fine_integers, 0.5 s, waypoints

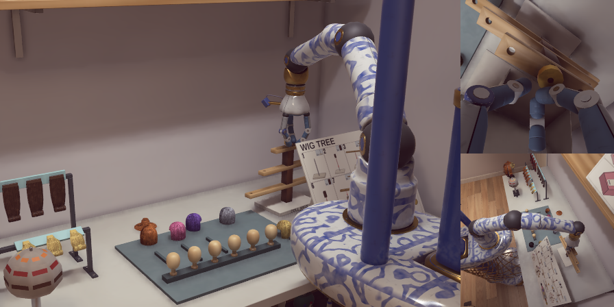R 611 -229 222, 1 0 -100, 13 -99 0, 9, tips 0 -16 147, 2 6 141, -14 8 147. Base. Camera -736 963 747, 78 -55 -30, -58 -82 1
61139,-22854,22163,31333,2033,107,929,0,-1583,14673,169,586,14079,-1383,807,14685,0,0,0

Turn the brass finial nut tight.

61488,-22686,21569,31368,2190,85,3604,0,-1522,14672,4446,1538,15221,-1357,758,14692,2,2,1
